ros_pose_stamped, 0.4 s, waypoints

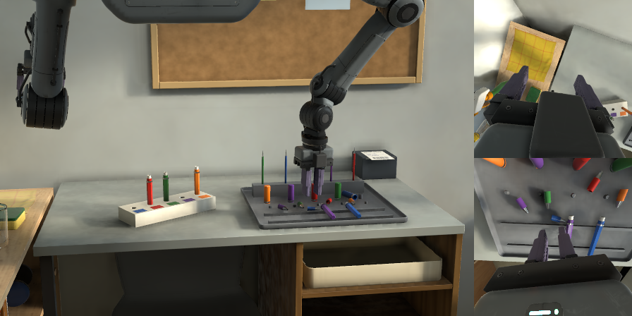R 277 -361 71, 6 2 -100, 22 -98 -1, 24. L 466 368 326, 40 19 -90, 17 -98 -12, 94. Base. Camera -1459 81 579, 96 -13 -23, -14 -99 0
right_pose: {position: {x: 0.2768, y: -0.3607, z: 0.0708}, orientation: {x: -0.993, y: -0.110, z: -0.033, w: 0.007}}
right_gripper: {position: 0.0240}
left_pose: {position: {x: 0.4660, y: 0.3678, z: 0.3259}, orientation: {x: -0.971, y: -0.071, z: -0.212, w: 0.080}}
left_gripper: {position: 0.0940}
base: {forward: 0.0000, left: 0.0000, turn_left: 0.000}

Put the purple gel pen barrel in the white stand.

right_pose: {position: {x: 0.2566, y: -0.4003, z: 0.0619}, orientation: {x: -0.992, y: -0.001, z: 0.130, w: -0.001}}
left_pose: {position: {x: 0.4662, y: 0.3681, z: 0.3262}, orientation: {x: -0.971, y: -0.070, z: -0.213, w: 0.081}}
base: {forward: 0.0000, left: 0.0001, turn_left: 0.000}
